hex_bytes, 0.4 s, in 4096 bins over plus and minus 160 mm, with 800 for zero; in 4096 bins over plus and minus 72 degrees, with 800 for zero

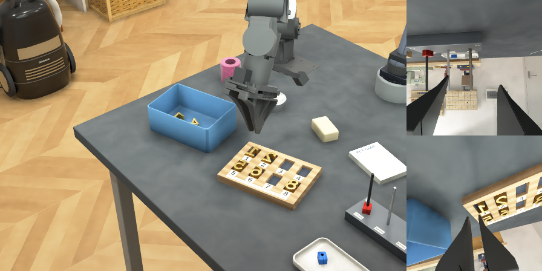R 76 741 1011, -27 86 -43, 71 -12 -69, 14. L 369 703 754, -72 48 -50, 46 -21 -86, 75. Camera 797, -2 60 80, 100 4 0

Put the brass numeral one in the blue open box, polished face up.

7637F087581076E713D06800800800800800800000
